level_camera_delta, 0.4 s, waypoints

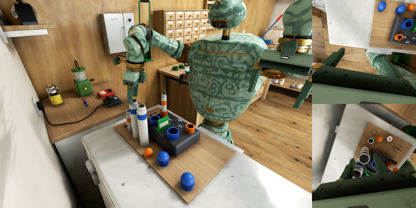R -109 287 579, -17 98 3, 21 1 98, 53. L 330 206 398, -8 100 -5, -54 -1 84, 110. Camera 516, -2 49 87, 100 4 0

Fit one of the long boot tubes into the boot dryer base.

R499555500 L500500500500500500500
